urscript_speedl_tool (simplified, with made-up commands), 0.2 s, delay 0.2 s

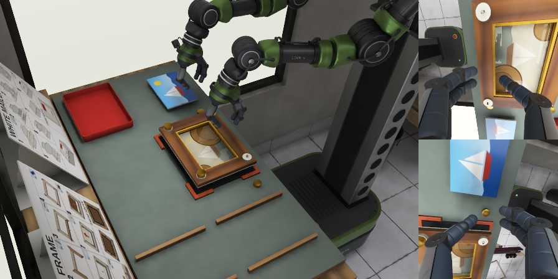R -12 882 1147, 10 99 9, 70 -13 70, 35, tips 0 -27 145, 12 26 146, -12 26 147. L 95 881 958, 12 99 4, -92 13 -37, 36, tips 0 27 145, 12 -26 146, -12 -26 147. Base. Camera 1886, 3 71 70, 100 -5 0

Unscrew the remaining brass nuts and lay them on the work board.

right: speedl(in_tool([-0.003, -0.014, 0.004, -0.02, 0.01, 0.00]), a=5)
right: rq_move(184)
right: set_thumb([0.000, 0.000, 0.000])
right: set_index([0.000, 0.000, 0.000])
right: set_middle([0.000, 0.000, 0.000])
left: speedl(in_tool([0.007, 0.012, 0.006, 0.01, -0.01, 0.00]), a=5)
left: rq_move(183)
left: set_thumb([0.000, 0.000, 0.000])
left: set_index([0.000, 0.000, 0.000])
left: set_middle([0.000, 0.000, 0.000])
set_base([0.205, 0.145, 0.01])
